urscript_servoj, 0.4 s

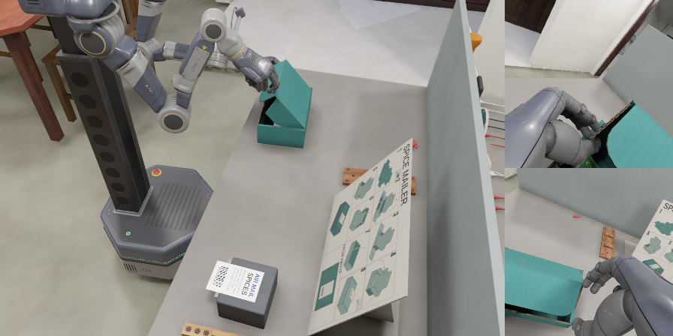R joints -5 36 -6 114 3 -113 31, 485 -108 221, 0 28 -96, 98 -20 -6, 44, tips 15 17 124, 24 77 126, 6 76 125, -10 40 66, -22 39 59. L joints 32 -13 -45 102 -56 -25 127, 528 108 105, 81 -51 -30, -53 -85 -1, 4, tips 15 -35 124, 24 -55 126, 6 -54 126, -10 -41 60, -21 -41 55. Torso joints 587. Base. Camera 656 -1137 942, -13 69 -72, 98 18 -1
servoj([-0.0956, 0.6368, -0.1025, 1.9822, 0.0477, -1.9782, 0.5353]) # right
rq_move(138) # right
set_thumb([0.015, 0.017, 0.124]) # right
set_index([0.024, 0.077, 0.126]) # right
set_middle([0.006, 0.076, 0.125]) # right
set_ring([-0.010, 0.040, 0.066]) # right
set_little([-0.022, 0.039, 0.059]) # right
servoj([0.5533, -0.2273, -0.7876, 1.7881, -0.9737, -0.4333, 2.2200]) # left
rq_move(244) # left
set_thumb([0.015, -0.035, 0.124]) # left
set_index([0.024, -0.055, 0.126]) # left
set_middle([0.006, -0.054, 0.126]) # left
set_ring([-0.010, -0.041, 0.060]) # left
set_little([-0.021, -0.041, 0.055]) # left
set_torso([0.587])
set_base([0.000, 0.000, 0.0000])

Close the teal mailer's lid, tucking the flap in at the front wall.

servoj([-0.2062, 0.8883, -0.2191, 1.5396, 0.0370, -1.9942, 0.4899]) # right
set_index([0.024, 0.077, 0.125]) # right
set_little([-0.021, 0.039, 0.059]) # right
servoj([0.5482, -0.2261, -0.7837, 1.7839, -0.9569, -0.4318, 2.2062]) # left
rq_move(255) # left
set_thumb([0.018, -0.042, 0.123]) # left
set_index([0.023, -0.050, 0.124]) # left
set_middle([0.006, -0.051, 0.125]) # left
set_ring([-0.010, -0.041, 0.059]) # left
set_little([-0.021, -0.041, 0.054]) # left
set_base([0.000, 0.000, -0.0001])
